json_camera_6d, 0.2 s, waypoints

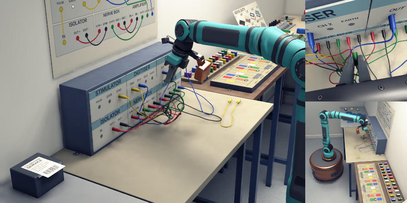R 67 -91 1737, -31 79 53, 50 -34 80, 10. Camera 760, -2 -92 -38
{"arm": {"position": [0.067, -0.091, 1.737], "rotation": [-0.811, -0.508, 0.290, 0.497, -0.339, 0.799], "gripper": 0.010}}

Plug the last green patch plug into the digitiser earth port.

{"arm": {"position": [0.047, -0.097, 1.755], "rotation": [-0.799, -0.515, 0.310, 0.520, -0.333, 0.787], "gripper": 0.000}}
